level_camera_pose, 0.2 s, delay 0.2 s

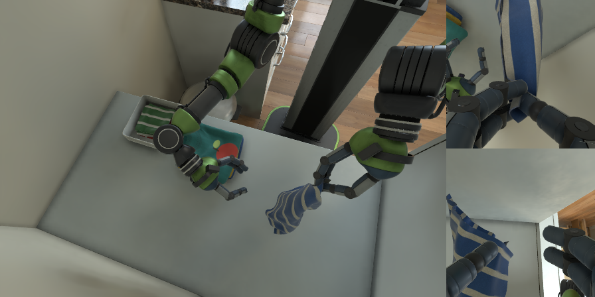R 20 662 169, 82 58 0, -3 5 100, 44, tips 0 -31 146, 12 30 147, -12 30 147. L 179 471 108, -52 80 -29, 37 -9 -92, 0, tips 0 3 145, 12 -2 146, -12 -2 147. Base. Camera 831, -5 93 37, 100 5 0
R505666292582558500497505600044t500500500i500500500m500500500 L545618277448580471537491408000t500500500i500500500m500500500 B500500500

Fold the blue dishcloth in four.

L545618277444573462554497416000t500472481i500523486m500524486
